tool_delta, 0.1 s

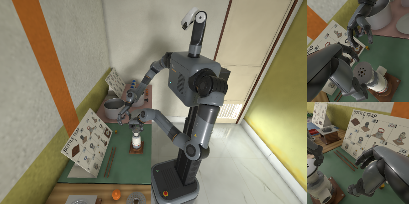R -191 749 842, 28 82 -50, -88 1 -48, 56, tips 17 10 123, 27 82 124, 6 83 125, -13 40 67. L -99 718 740, 1 100 3, 89 1 -46, 40, tips 17 -8 117, 27 -84 118, 6 -44 74, -13 -40 66. Base. Camera 930, 2 54 84, 100 -4 0

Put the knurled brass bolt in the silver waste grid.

R492505500506493489489t500505500i500495500m500496500r500500500 L499499478500502499499t500500500i500501499m500500501r500500500 B500500500
